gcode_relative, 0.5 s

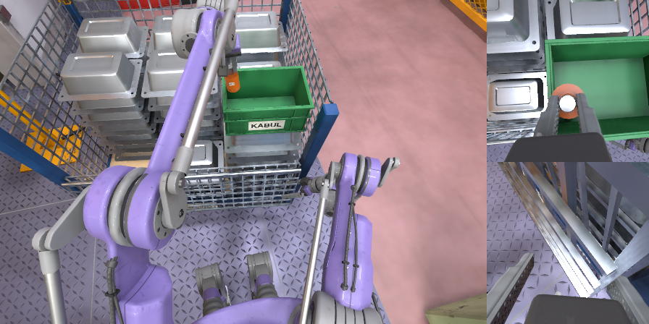R 400 -318 383, 32 56 -76, 68 -70 -23, 80. L 622 -112 933, 37 -15 -92, -14 -98 10, 20. Camera 27 -14 1445, 47 -11 -88, -23 -97 0

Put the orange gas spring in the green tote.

T1 G91 G1 X0.1 Y0.2 Z0.0
T2 G91 G1 X-10.4 Y-29.2 Z-87.4 A3.0 B1.5 C-0.7 S0.0
